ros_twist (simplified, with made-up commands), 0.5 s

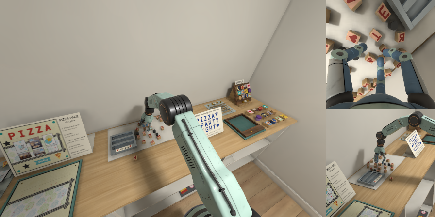R 670 77 72, 13 20 -97, 97 20 17, 32, tips 0 -43 147, 12 7 146, -12 7 146. Base. Camera 49 177 736, 73 -30 -62, -38 -93 0

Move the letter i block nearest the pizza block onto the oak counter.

twist: {linear: {x: 0.105, y: -0.065, z: -0.015}, angular: {x: 0.22, y: 0.19, z: -1.25}}
gripper: {position: 0.032}
thumb: {thumb_x: 0.000, thumb_y: 0.000, thumb_z: 0.000}
index: {index_x: 0.000, index_y: 0.000, index_z: 0.000}
middle: {middle_x: 0.000, middle_y: 0.000, middle_z: 0.000}
cmd_vel: {linear: {x: 0.000, y: 0.000}, angular: {z: 0.000}}
